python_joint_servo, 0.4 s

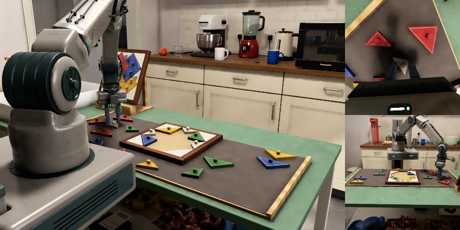R joints -16 59 20 78 -25 47 -8, 598 292 37, 1 -1 -100, 80 -61 1, 30. Torso joints 540. Base. Camera -332 -496 423, 84 46 -29, 48 -88 0
arm.servo_j([-0.287, 1.031, 0.352, 1.369, -0.429, 0.815, -0.142])
arm.gripper.move(0.030)
torso.move(0.540)
base.move(0.000, 0.000, 0.000)

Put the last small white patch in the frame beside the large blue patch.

arm.servo_j([-0.289, 1.039, 0.349, 1.366, -0.431, 0.810, -0.141])
arm.gripper.move(0.000)
